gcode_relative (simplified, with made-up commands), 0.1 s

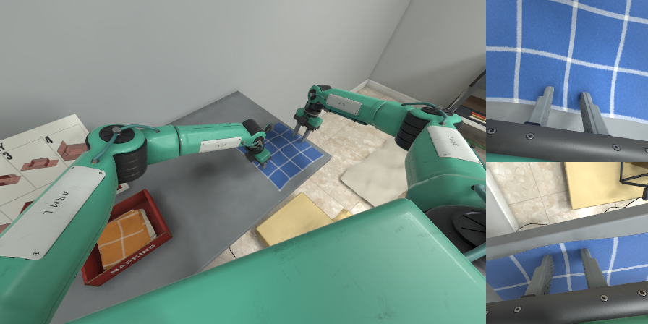R 641 -479 875, -8 24 -97, -95 -32 0, 39. L 561 -251 875, 8 -25 -97, -95 -32 0, 38. Base. Head -19 53. Camera 125 -27 1517, 57 -20 -80, -32 -95 0

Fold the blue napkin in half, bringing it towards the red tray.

T1 G91 G1 X0.0 Y0.0 Z0.0 A0.0 B0.0 C0.0 S37.7
T2 G91 G1 X0.0 Y0.0 Z0.0 A0.0 B0.0 C0.0 S36.7
